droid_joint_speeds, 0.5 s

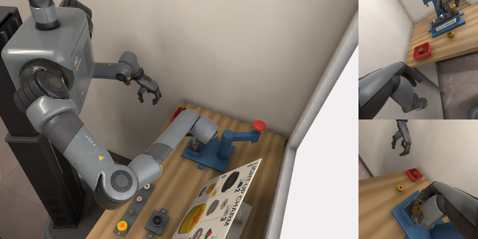R joints 44 49 -59 105 81 -53 -31, 517 -46 77, 0 0 -100, 11 99 0, 17, tips 16 30 123, 25 64 125, 6 64 124, -13 40 59. L joints -42 12 -20 141 -7 -67 15, 314 237 44, -10 -1 -99, -99 -5 11, 40, tips 17 -18 123, 26 -75 124, 6 -75 125, -13 -40 67. Torso joints 727. Base. Camera 385 -759 932, 6 70 -71, 100 -2 6

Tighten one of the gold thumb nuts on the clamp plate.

[-0.58, -0.34, 0.12, 0.28, -2.06, -0.51, 2.54, 0.97, 0.000, 0.000, 0.000, 0.000, 0.000, 0.000, 0.000, 0.000, 0.000, 0.000, 0.002, -0.003, 0.00, 0.00, 0.00, 0.00, 0.00, 0.00, 0.00, 0.58, 0.000, 0.000, 0.000, 0.000, 0.000, 0.000, 0.000, 0.000, 0.000, 0.000, 0.000, 0.000, 0.000, 0.000, 0.000, 0.000]
